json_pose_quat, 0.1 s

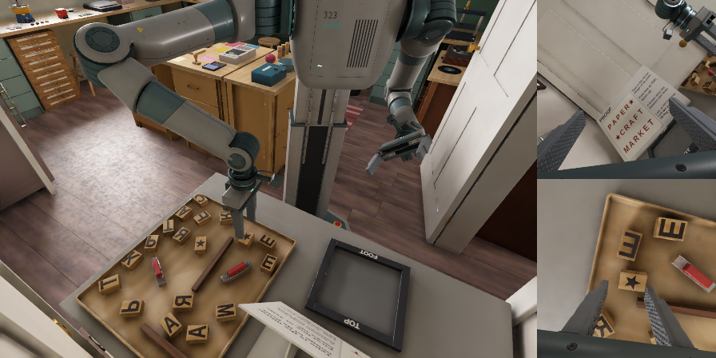R 456 -276 902, 0 0 -100, 90 -43 0, 56. L 360 128 1059, 83 -54 15, -32 -67 -67, 128. Base. Camera 968 -223 1530, -75 1 -66, 0 100 2
{"right": {"position": [0.456, -0.276, 0.902], "rotation": [0.000, 0.845, 0.534, 0.000], "gripper": 0.056}, "left": {"position": [0.360, 0.128, 1.059], "rotation": [0.061, -0.515, 0.402, -0.755], "gripper": 0.128}, "base": [0.000, 0.000, 0.000]}

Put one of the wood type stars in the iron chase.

{"right": {"position": [0.468, -0.274, 0.897], "rotation": [-0.001, 0.841, 0.541, -0.001]}}
